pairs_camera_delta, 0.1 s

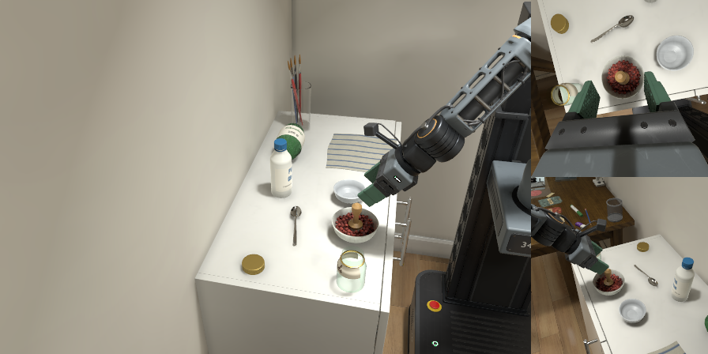R 233 23 1060, -58 52 63, 34 -55 76, 70. Camera 790, -4 -81 -58

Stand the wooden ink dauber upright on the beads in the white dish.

position x=+5 y=-33 z=-28 rotation rx=+0.0 ry=+0.1 rz=-0.1
